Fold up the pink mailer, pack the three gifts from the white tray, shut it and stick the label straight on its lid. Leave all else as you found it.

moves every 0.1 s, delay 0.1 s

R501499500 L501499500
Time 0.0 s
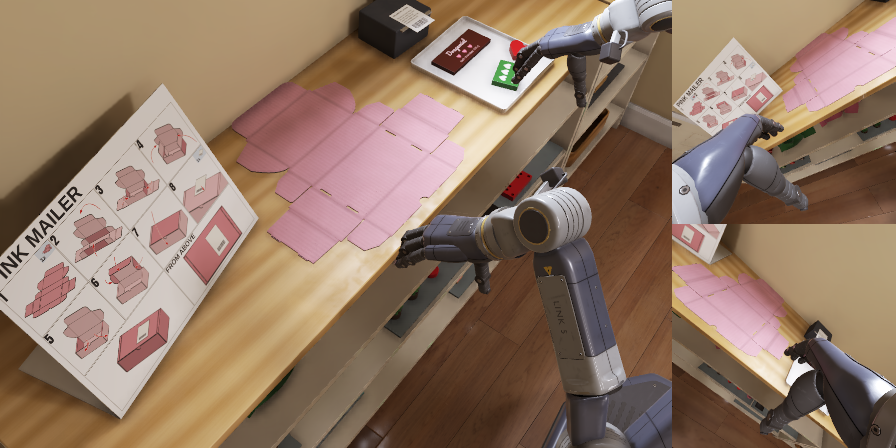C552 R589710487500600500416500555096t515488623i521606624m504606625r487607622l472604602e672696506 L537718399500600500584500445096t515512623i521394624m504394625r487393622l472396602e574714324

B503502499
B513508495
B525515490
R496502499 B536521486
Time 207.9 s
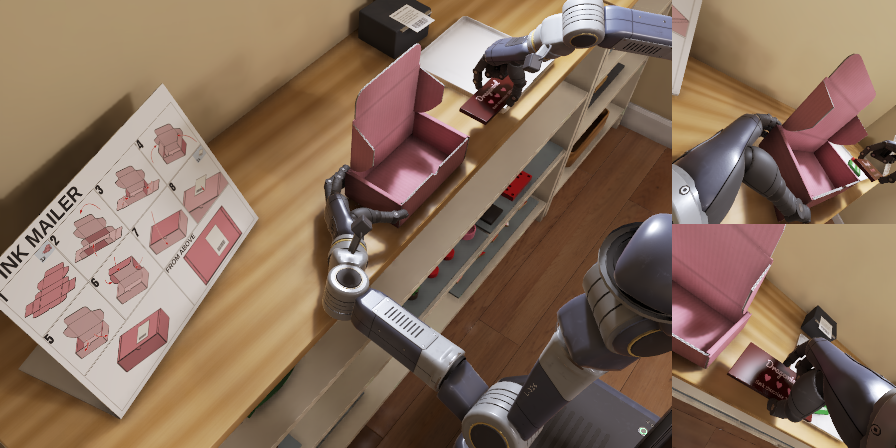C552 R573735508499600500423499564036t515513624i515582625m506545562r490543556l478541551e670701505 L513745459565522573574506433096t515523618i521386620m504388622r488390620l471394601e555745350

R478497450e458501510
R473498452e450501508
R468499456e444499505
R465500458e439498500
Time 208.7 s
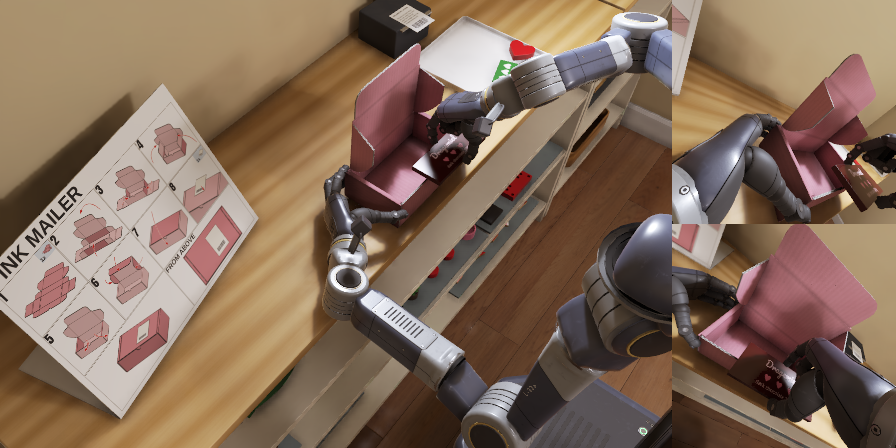C552 R544735473500600500423500564036t515513624i515582625m506545562r490543556l478541551e624700505 L513745459565522573574506433096t515523618i522386620m504388622r488390620l471394601e555745350

R464505508e479497493
R472509517e491500496
R485520513e500507497
R496529506e506514497
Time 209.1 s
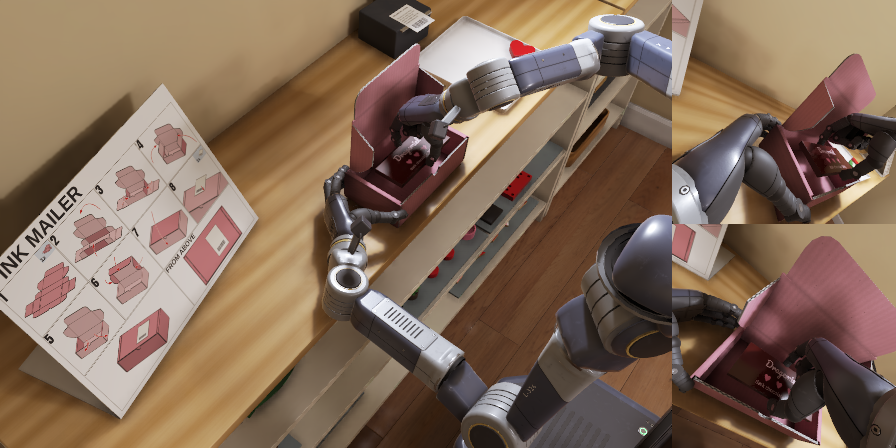C552 R531740477501600500423501564036t515513624i515582625m506545562r490543556l478541551e618700503 L513745459565522573574506433096t515523618i522386619m504388622r488390620l471394601e556745350

R501531502e507517496 L501499499
R501528500e505514496
R501521500e503509497
R501513500t500511499i501489499
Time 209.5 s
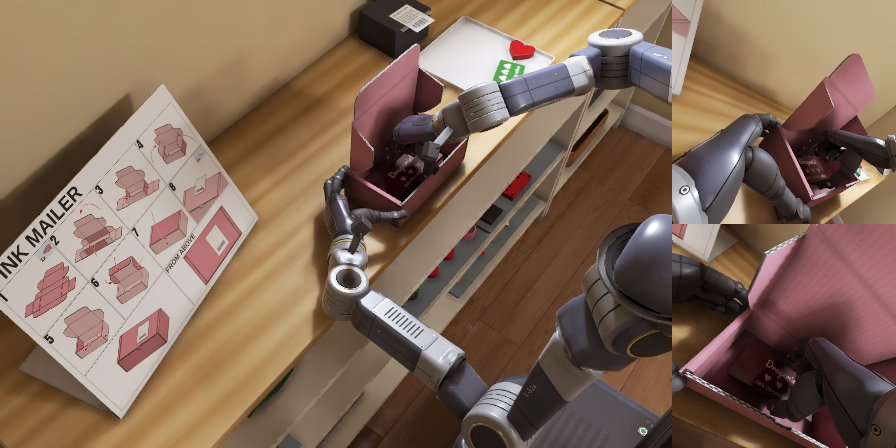C552 R531752478500600500423500563036t515513624i515582625m506545562r490543556l478541551e620706501 L513745459565522573574506433096t515523618i522386619m504388622r488390620l471394601e556745350

R501506500t500504500i500496500
Rt500499500i500501500
Rt500498500i500502500
Rt500497500i500503500
Rt500495500i500504500
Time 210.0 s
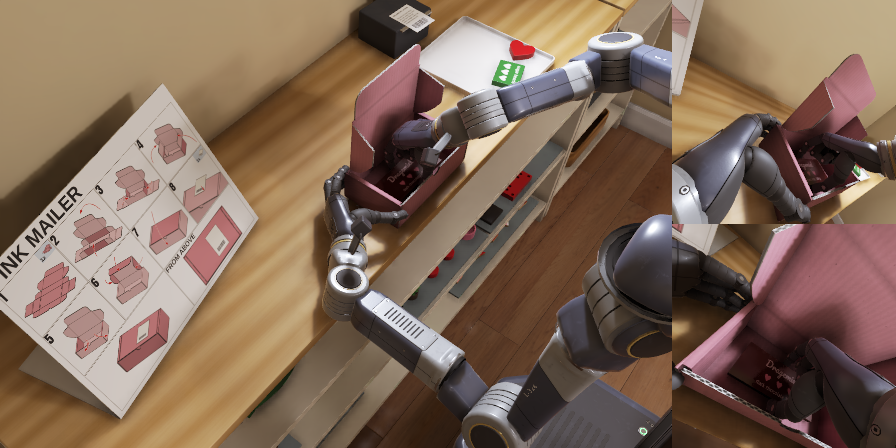C552 R531754478500600500423500563039t515511624i514585625m506545562r490543556l478541551e620707501 L513745459565522573574506433096t515523618i522386619m504388622r488390620l471394601e556745350

Rt500494500i500505500m500499505r500498504l500499502
Rt500493500i501504500m500498507l501498505
Ri501503500m500498507r500498507l500499504
Rt500496500m500500506r500499504
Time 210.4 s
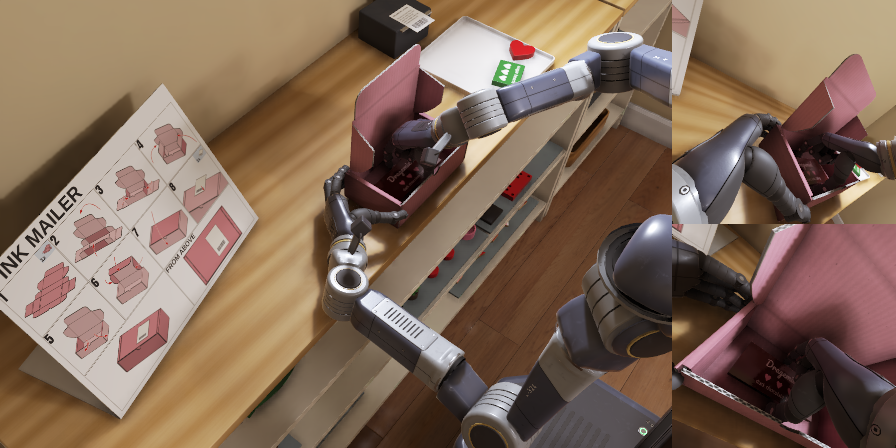C552 R531754478500600500423500564046t515505624i515589625m506543569r490541560l478540555e620707501 L513745459565522573574506433096t515523618i522386619m504388622r488390620l471394601e555745350

Rm500500505r500500503l500500502
Rt500502500i500497500r500499504l501499504 Lt499491502i499508503m500503501
Rt500509500i500491500m500500499r500500501l501500502
Rt500515500i501485500m500500497r500500497l501501498
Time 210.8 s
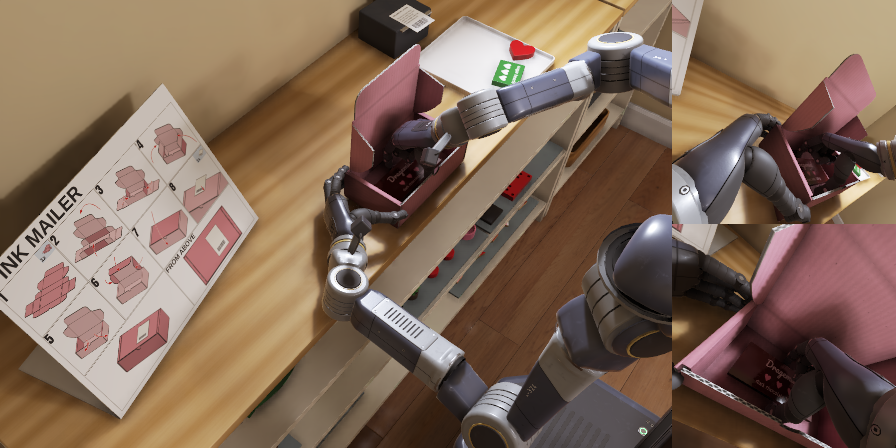C552 R531754478500600500423500564044t515506624i515587625m506543573r490540565l479539559e620707501 L513745459565522573574506433096t515522618i521386619m504388622r488390620l471394601e555745350

Rt500515499i501485499m500500497r500500497l501500497
R502501499i500490499m500500497r500500497l501500498
Rt500501500i500499500m500500497r500500497l500500498
R502500499t500499500i500501500m500500497r500501498
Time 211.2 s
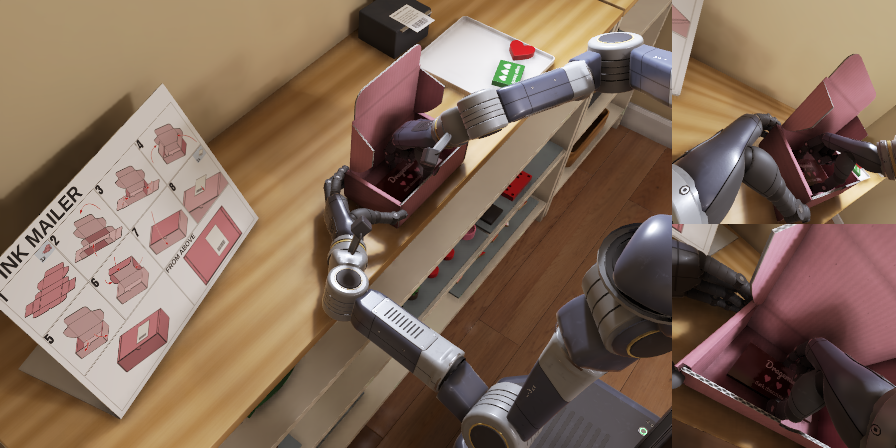C552 R531754478500600500423500563037t515511624i515582625m506543569r490540561l479540555e620707501 L513745459565522573574506433096t515522617i521386619m504388622r487390620l471394601e556745350

R501493499m500500501r500501501l500500501
R501484499m500500503r500500503l500500503
R501472499t500501500m500500504r500500504
R503465499t500497500i500504500m500500505l500500503e495483505
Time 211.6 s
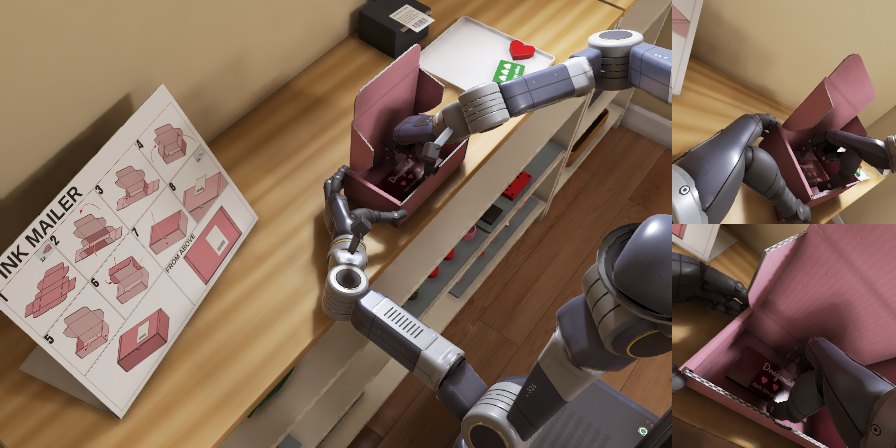C552 R531747478500600500423500564038t515510624i515583625m506543571r490541563l479540557e619704502 L513745459565522573574506433096t516522617i521386619m504388622r487390620l471394601e555745350

R508464494t500496500i500505500r500500502e496482506
R514468489r500500502e498486505
R524479481l500499501e502495503
R533490478t500501500i500498500r500499501e508501503
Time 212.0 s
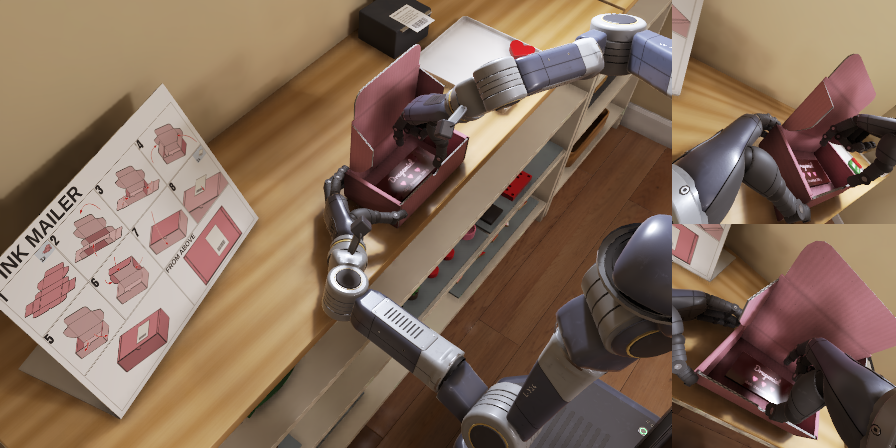C552 R537734473500600500423500563044t515506624i515588625m506543575r490541566l479539559e619699504 L513745459565522573574506433096t516522617i521386619m504388622r487390620l471394601e556745350

R537497498t500507500i500493500m500500499r500500499l501500500e524505507
R537499522t499500500i500499500m500500499r499500500e542505512
R537500533t500499500i500501500e552504512 Lt497492503i501508504
R537501535r500500501e555503508
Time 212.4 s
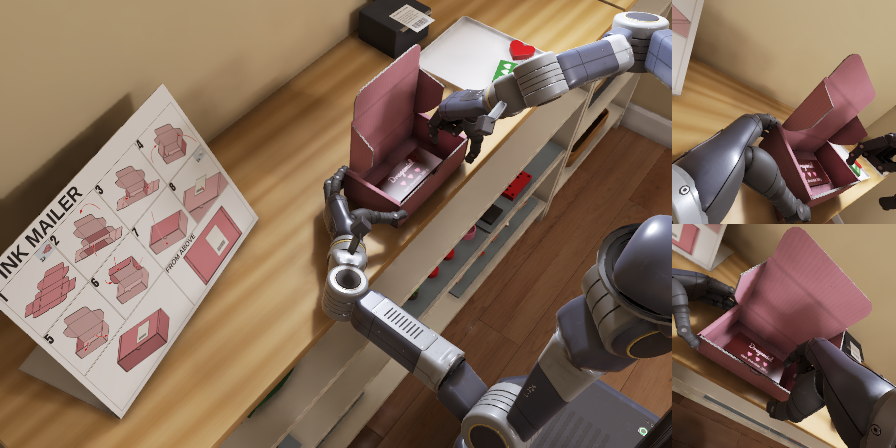C552 R553733479500600500423500563041t515508624i515585625m506543574r490540566l479539559e635700508 L513745459565522573574506433096t515522617i521385619m504388622r487390620l471394601e555745350

R535500536m500500501e555503504
R532500537e552502499
R528499540e549500496
R526500542e545499493
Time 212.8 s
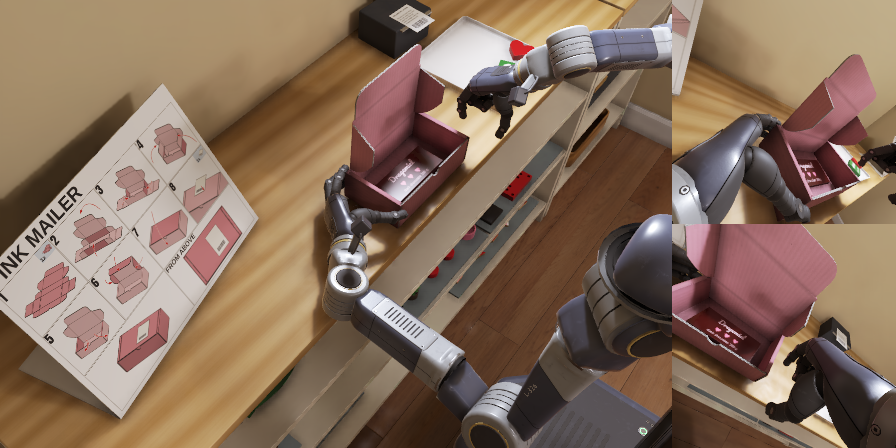C552 R567733495500600500423500563042t515508624i515586625m506543575r490540566l479539559e659701508 L513745459565522573574506433096t515522618i522385619m504388622r488390620l471394601e555745350

R524501543500498500500e541499491
R522503544500496500500e536500489
R521505544500495500500e530500489
R519507544501493500500e524499490
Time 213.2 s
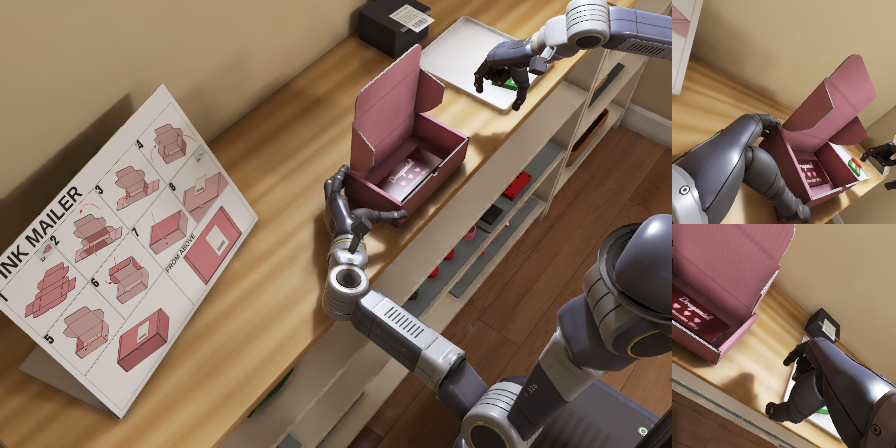C552 R577735515500600499420500559042t515508624i515586625m506543575r490540566l479539559e675701503 L513745459565522573574506433096t515522618i522385619m504388622r488390620l471394601e555745350

R518507545501492500500e519499492
R518507545500491500500e513499494
R519508545500491500500e508499496 Lt499491502m499503501
R519508545501492500500e504500498
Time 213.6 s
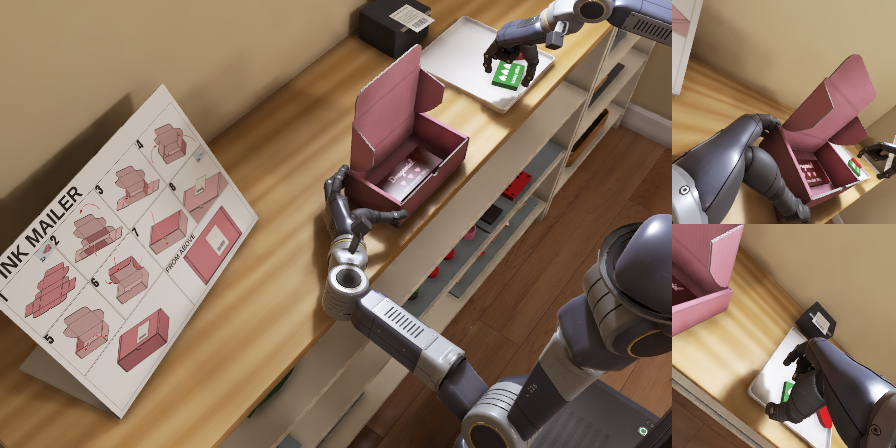C552 R585739535500600499413501548042t515508624i515586625m506543575r490540566l479539559e682700500 L513745459565522573574506433096t515522618i522385619m504388622r488390620l471394601e555745350

R518508544501492500500e498500501
R516507541501492500500e493500504
R510503525501494500500e494500503
Re498500501
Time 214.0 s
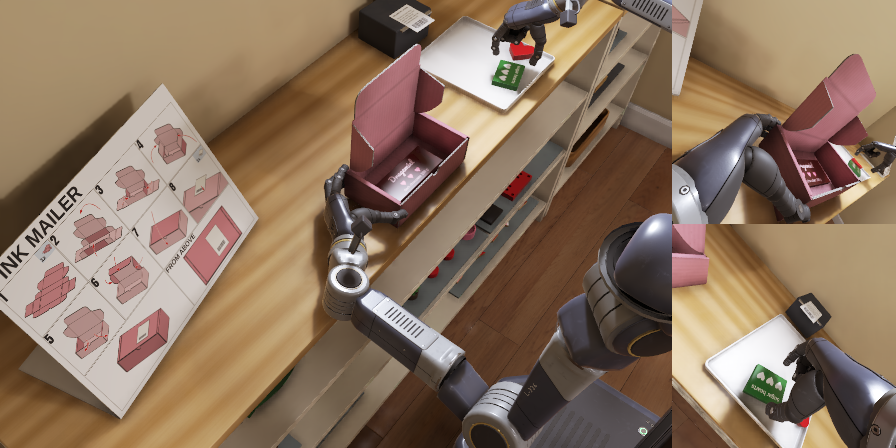C552 R592742552500600499408500539042t515508624i515586625m506543575r490540566l479539559e680700501 L513745459565522573574506433096t515522617i522385619m504388622r487390620l471394601e556745350

hold
R500499498
R500501499t500496500i500504500
R499510500500499500500
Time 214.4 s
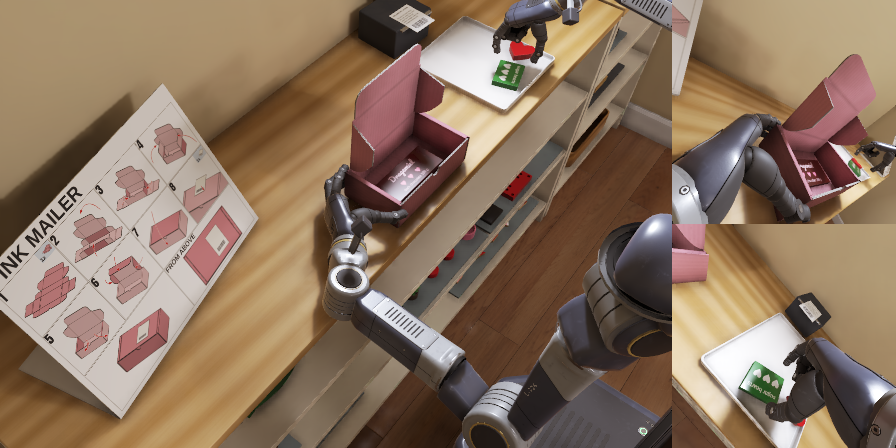C552 R592742552500600500408500539043t515507624i515587625m506543575r490540566l479539559e680701501 L513745459565522573574506433096t515522618i522385619m504388622r487390620l471394601e556745350

R499519500
R499521499500499500500
R500517499
R500513498
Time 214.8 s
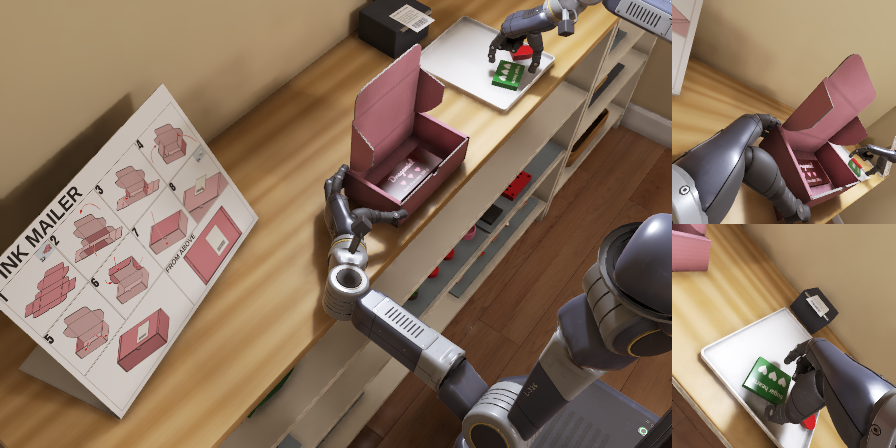C552 R591750552500600499407500537047t515504624i515589625m506543575r490540566l479539559e679705500 L513745459565522573574506433096t515522618i522385619m504388622r487390620l471394601e556745350

R501510498 Li499509504m501504501
R501506499
hold
hold
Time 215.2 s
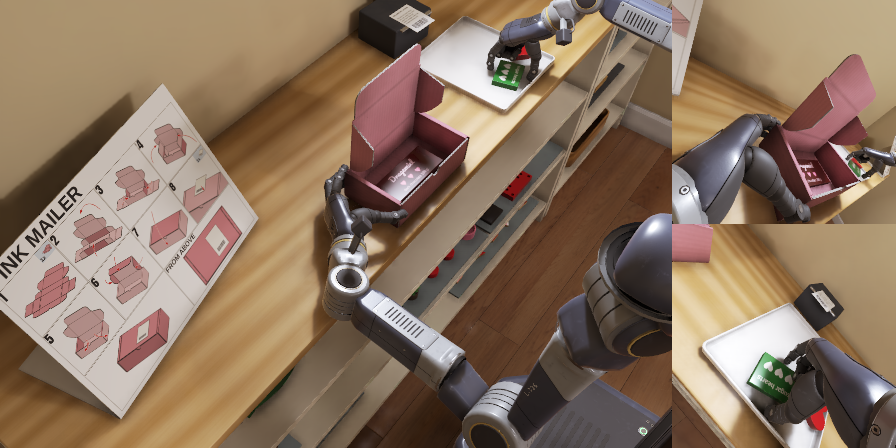C552 R591754552500600500407500537047t515504624i515589625m506543575r490540566l479539559e679707499 L513745459565522573574506433096t515522618i521384619m504388622r487390620l471394601e556745350

Rt500504500i500495500
hold
Rt500504500i500495500
Rt500504500i500495500
Rt500504500i500495500
Rt500504500i500495500
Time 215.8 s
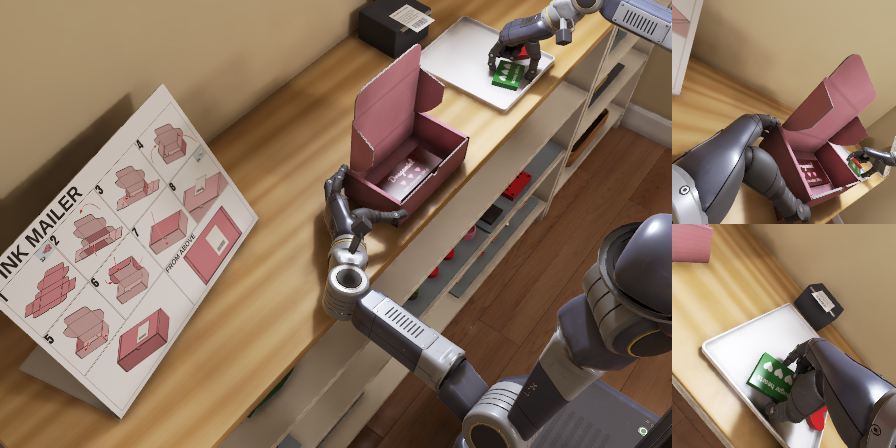C552 R591753552500600500407500537039t515509624i515583625m506543575r490540566l479539559e679707499 L513745459565522573574506433096t515522618i521384619m504388622r487390620l471394601e556745350

R500499499t500504500i500495500
Ri500495500
Rt500501500i500499500
Rt500505500i500495500m500500498r500500499l500500499
Rt500508499i501492499m500500497r500500497l500500497
Rm500500497
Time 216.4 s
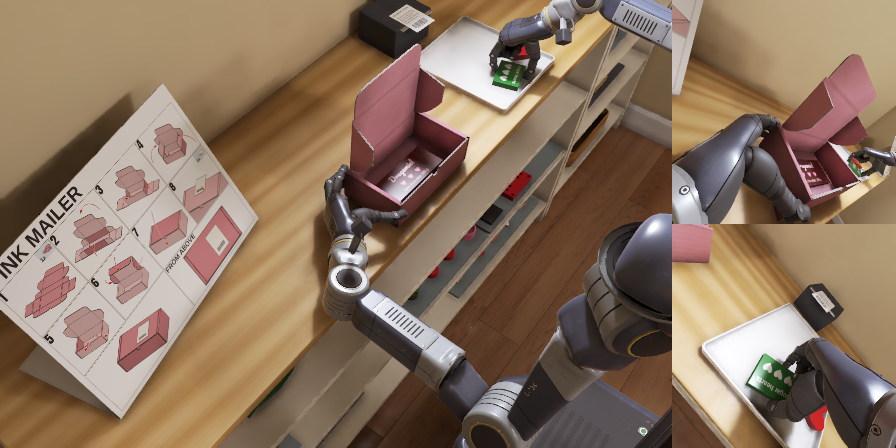C552 R591753552500600500407500537033t515513625i515579625m506543573r490540565l479539558e678707499 L513745459565522573574506433096t515522618i521384619m504388622r487390620l471394601e556745350

Rt500509499i501490499m500500497r500500497l501500497
R500495499m500500497r500500497
R500490499m500500497r500500497l500500498e501493503
R500486499t501509499m500500497r500500497l500500498e502490504
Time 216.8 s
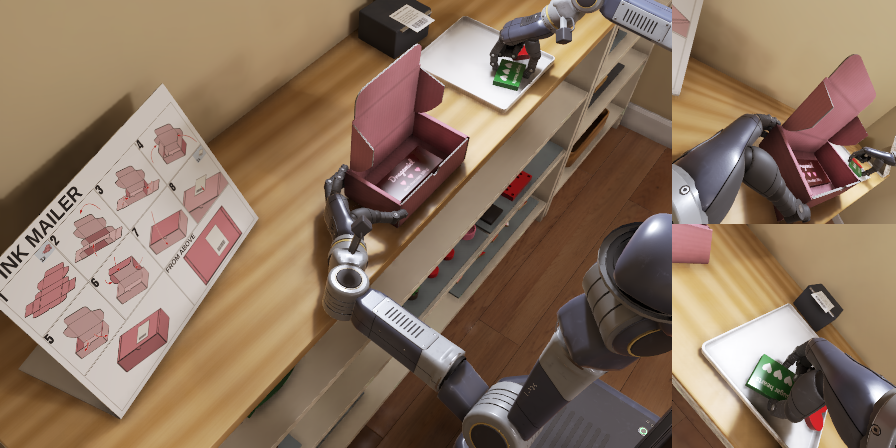C552 R591752552500600500407500537033t515513624i515578625m506543569r490540561l479540555e679705500 L513745459565522573574506433096t515522618i521384619m504388622r487390620l471394601e556745350

R501483499
R500479498m500500497r500501497l500501498
R500478498
R500485499m500500497l500501498
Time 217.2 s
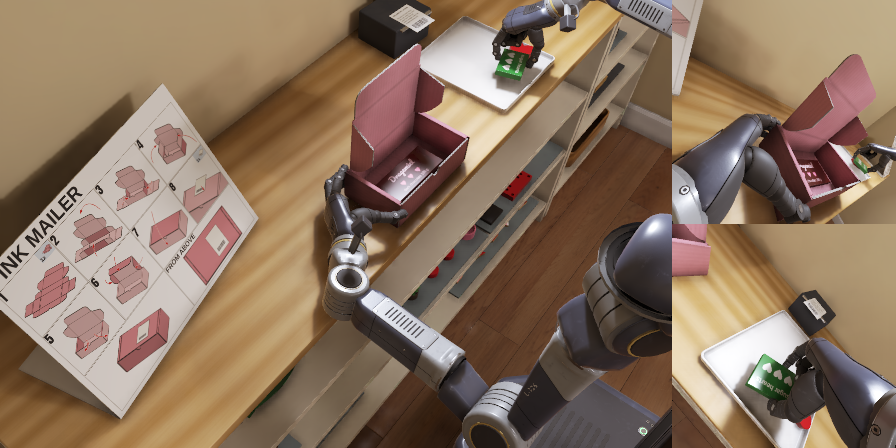C552 R591744552500600500407500537033t515513624i515578625m506544566r491541558l479540552e679701501 L513745459565522573574506433096t515522618i521384619m504388622r487390620l471394601e556745350

Rm500501498r499501499
hold
hold
R493496478500504500500m500501499r500501499l500501499
R486492458500508500500e508499496
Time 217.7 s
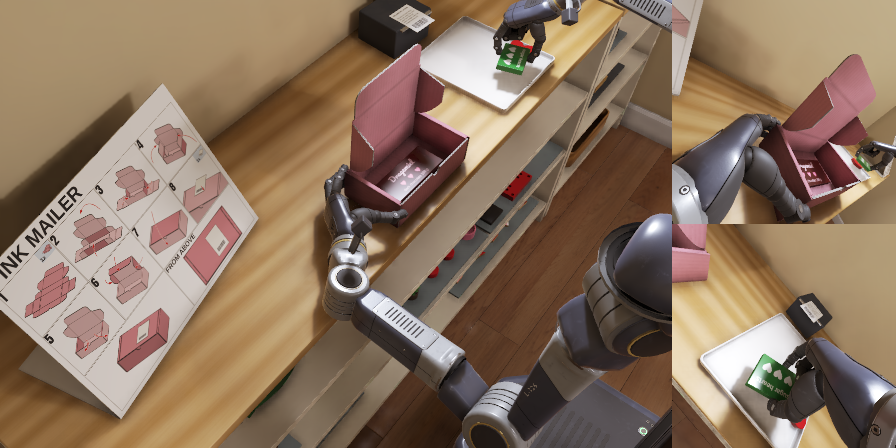C552 R591742552500600500408500538033t515513624i515578625m506545563r490542557l478541551e680701501 L513745459565522573574506433096t515522618i521384619m504388622r487390620l471394601e556745350

R483490450501510500500e506497498
R484490451500510500500e500498501
R484491451499510500500e494501503 Lt497492502i501510503m499503500
R483491452500510500500e488500506
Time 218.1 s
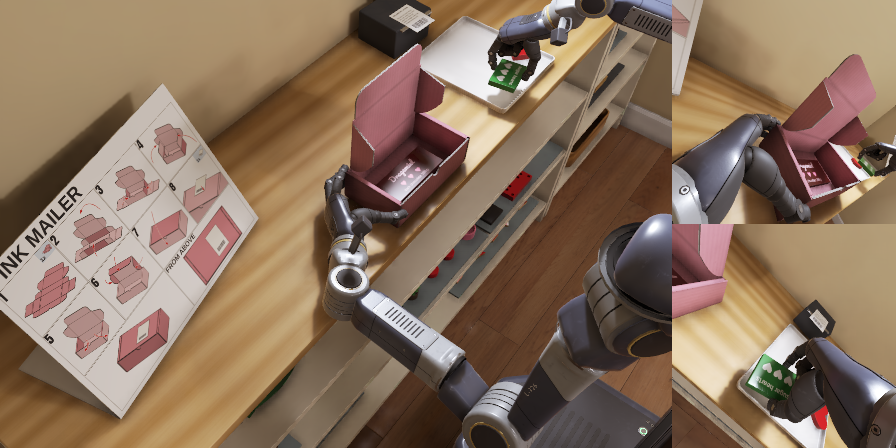C552 R583738531500600500414500551034t515513624i515578625m506545563r490542556l478542550e681701501 L513745459565522573574506433096t515522618i521384619m504388622r487390620l471394601e556745350

R482492452500509500500e481500509
R482492452499508500500e474501511
R480494452499507500500e467501513
R477496453e461500513
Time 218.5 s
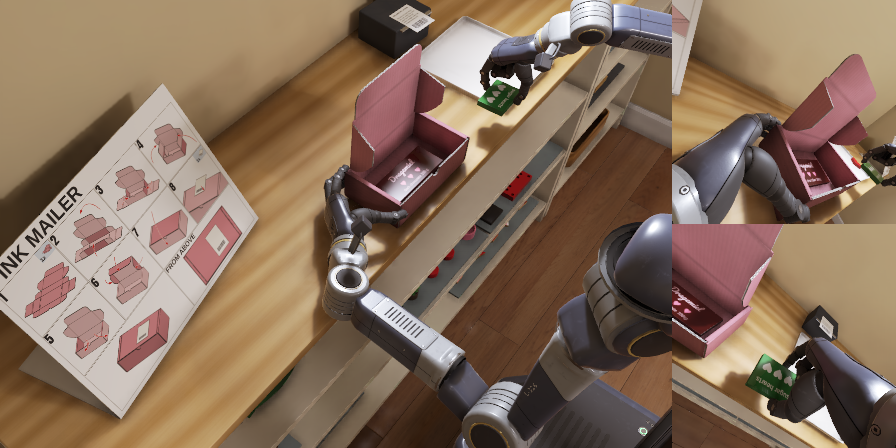C552 R575735510500600500421500562034t515513624i515578625m506545563r490542556l478542550e671701505 L513745459565522573574506433096t515522617i522386619m504388622r487390620l471394601e555745350

R475497455500502500500e456500511
R474498456e451500508
R471499457e447500505
R469500459e444499501
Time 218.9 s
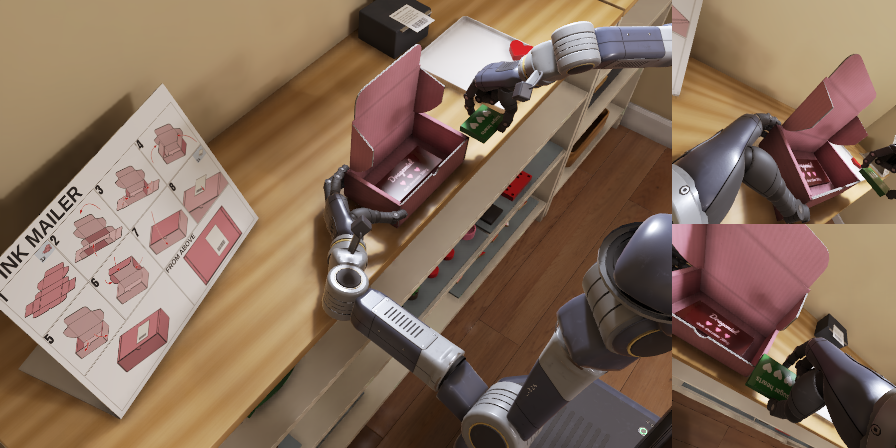C552 R564734490500600500423500564034t515513624i515578625m506545563r490542556l478542550e650701509 L513745459565522573574506433096t515522617i522386619m504388622r487390620l471394601e555745350

R467500461e443498497
R465500463e444498492
R464499463e446498487
R464499465e449497483
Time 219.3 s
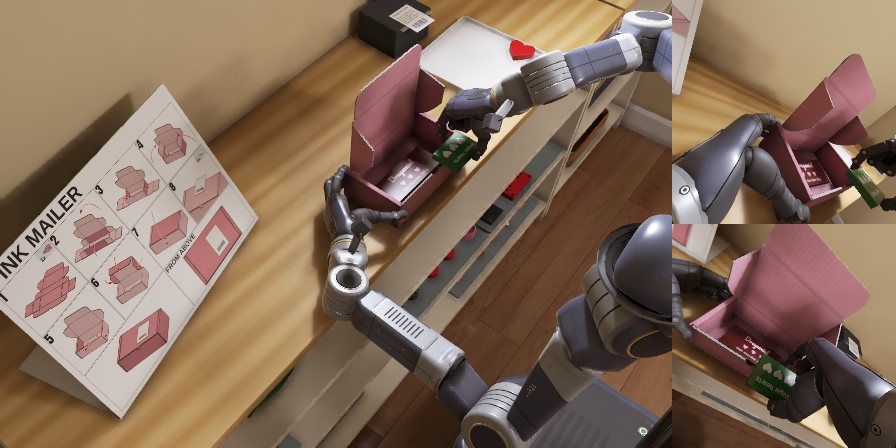C552 R548735474500600500423500564034t515513624i515578625m506545563r490542556l478542550e625700506 L513745459565522573574506433096t515522617i522386619m504388622r487390620l471394601e555745350

R463501474e457496483 Lt499492503i499508504m501504501
R462502487e467495485
R465503503e480496490
R471506515e491498495
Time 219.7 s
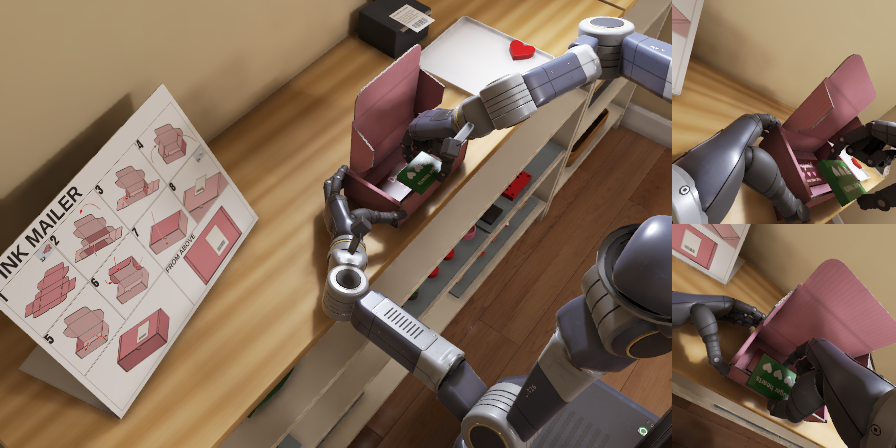C552 R532735465501600500423500564034t515513624i515578625m506545563r490542556l478542550e609698499 L513745459565522573574506433096t515522618i521385619m504388622r488390620l471394601e556745350

R482515515e499504498
R493524509
R499528504
R501525501
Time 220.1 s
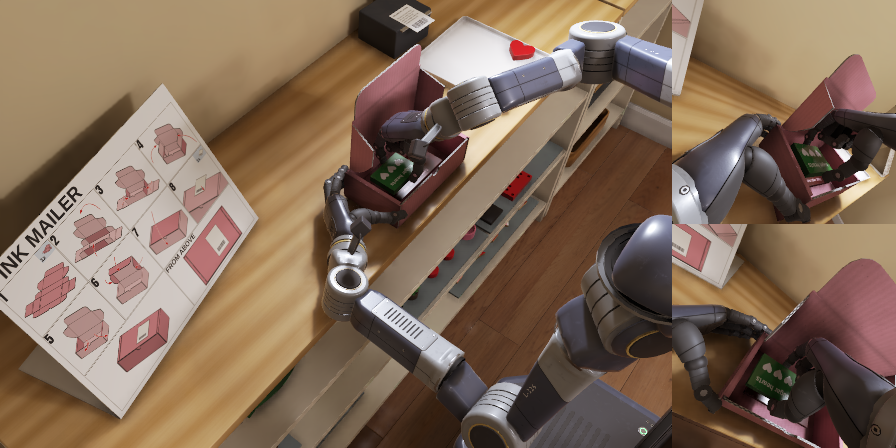C552 R524743470500600500423500564034t515513624i515578625m506545563r490542556l478542550e610701498 L513745459565522573574506433096t515522618i521385619m504388622r488390620l471394601e556745350

R501519500
R501512500t500507500i500493500
R502506500t500502500i500498500
Rt500499500i500501500
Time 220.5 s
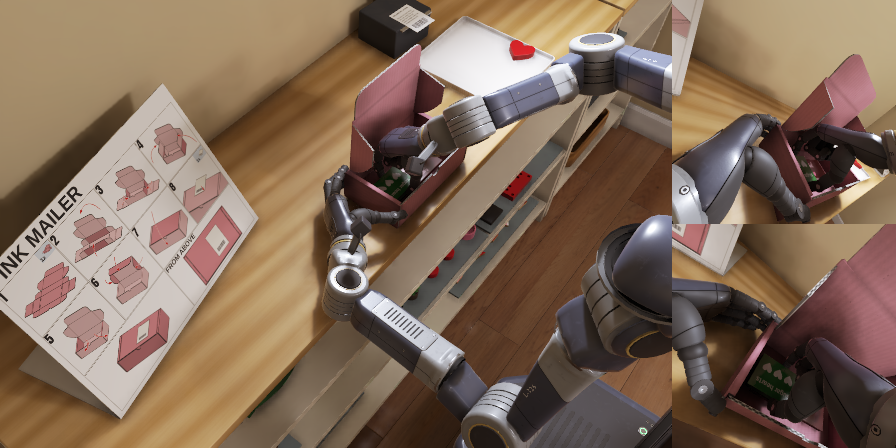C552 R524751470500600500423500564034t515513624i515578626m506545563r490542556l478542550e611705497 L513745459565522573574506433096t515522618i521385619m504388622r488390620l471394601e556745350

Rt500498500i500502500
Rt500497500i500503500
Rt500496500i500504500
Rt500497500i500505500m500499505r500500503l500498503
Rt500499500m500498507r500499504l500499503
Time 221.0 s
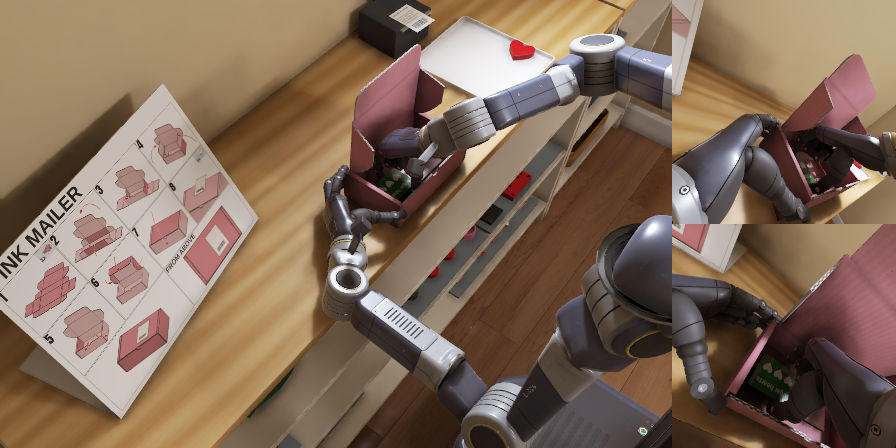C552 R524751470500600500423500564040t515508624i515583626m506545563r490542556l478542551e611705497 L513745459565522573574506433096t515522618i521385619m504388622r488390620l471394601e556745350

Rm500498507r500498507l501498506
Rm500500506r500499504l501499503
Rm500500504r500500503
Rm500500503r500500502l500500502
